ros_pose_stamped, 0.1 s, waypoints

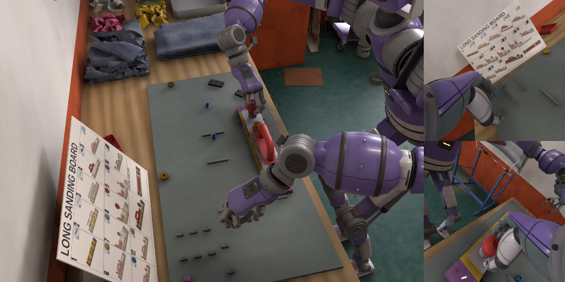R 426 -121 93, 0 0 -100, -27 96 0, 56, tips 15 11 124, 24 83 126, 6 82 125, -10 40 66. L 573 350 160, 0 0 -100, -100 1 0, 38, tips 15 -20 124, 24 -73 125, 6 -73 125, -10 -40 66. Base. Camera 695 856 915, -9 -71 -70, -98 19 -7
right_pose: {position: {x: 0.4265, y: -0.1208, z: 0.0931}, orientation: {x: -0.137, y: 0.991, z: 0.000, w: 0.001}}
right_gripper: {position: 0.0562}
right_thumb: {thumb_x: 0.0151, thumb_y: 0.0112, thumb_z: 0.1245}
right_index: {index_x: 0.0242, index_y: 0.0826, index_z: 0.1255}
right_middle: {middle_x: 0.0060, middle_y: 0.0823, middle_z: 0.1250}
right_ring: {ring_x: -0.0099, ring_y: 0.0401, ring_z: 0.0658}
left_pose: {position: {x: 0.5731, y: 0.3495, z: 0.1601}, orientation: {x: -0.705, y: 0.709, z: 0.000, w: 0.001}}
left_gripper: {position: 0.0380}
left_thumb: {thumb_x: 0.0153, thumb_y: -0.0200, thumb_z: 0.1242}
left_index: {index_x: 0.0242, index_y: -0.0730, index_z: 0.1253}
left_middle: {middle_x: 0.0065, middle_y: -0.0731, middle_z: 0.1252}
left_ring: {ring_x: -0.0098, ring_y: -0.0400, ring_z: 0.0660}
base: {forward: 0.0000, left: 0.0000, turn_left: 0.000}

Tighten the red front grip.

right_pose: {position: {x: 0.4270, y: -0.1195, z: 0.0925}, orientation: {x: -0.381, y: 0.925, z: 0.001, w: 0.001}}
right_gripper: {position: 0.0575}
right_thumb: {thumb_x: 0.0154, thumb_y: 0.0111, thumb_z: 0.1245}
right_index: {index_x: 0.0243, index_y: 0.0828, index_z: 0.1256}
right_middle: {middle_x: 0.0060, middle_y: 0.0824, middle_z: 0.1250}
right_ring: {ring_x: -0.0099, ring_y: 0.0404, ring_z: 0.0652}
left_pose: {position: {x: 0.5732, y: 0.3498, z: 0.1597}, orientation: {x: -0.702, y: 0.712, z: -0.002, w: -0.001}}
left_thumb: {thumb_x: 0.0154, thumb_y: -0.0199, thumb_z: 0.1242}
left_middle: {middle_x: 0.0065, middle_y: -0.0732, middle_z: 0.1251}
left_ring: {ring_x: -0.0098, ring_y: -0.0404, ring_z: 0.0656}
base: {forward: -0.0006, left: 0.0004, turn_left: 0.000}
